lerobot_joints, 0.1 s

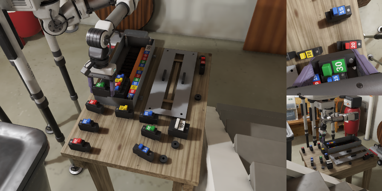R joints -28 99 82 136 80 76 -8, 476 -265 125, -4 -22 -97, -98 19 0, 75. Torso joints 603. Base. Camera 711 -937 856, -7 67 -74, 100 7 -4
{"j1.pos": -28.2, "j2.pos": 99.0, "j3.pos": 82.3, "j4.pos": 136.5, "j5.pos": 80.1, "j6.pos": 75.6, "j7.pos": -7.9, "grip.pos": 69, "t1.pos": 602.5, "forward.pos": 0.0, "left.pos": 0.0, "turn_left.pos": 0.0}

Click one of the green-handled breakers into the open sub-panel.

{"j1.pos": -40.6, "j2.pos": 97.3, "j3.pos": 81.0, "j4.pos": 139.7, "j5.pos": 78.1, "j6.pos": 77.4, "j7.pos": 0.8, "grip.pos": 59, "t1.pos": 602.6, "forward.pos": -0.1, "left.pos": -0.1, "turn_left.pos": 0.0}
